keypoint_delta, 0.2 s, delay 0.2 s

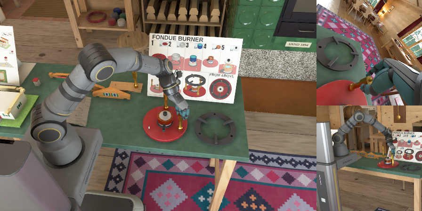R 72 826 694, 0 100 0, 60 0 -80, 13, tips 12 21 104, 13 56 105, 5 37 53. Base. Camera 936, -2 74 67, 100 3 0

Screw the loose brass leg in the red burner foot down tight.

R497500501499501476499501520t502506499i500493499m500499507
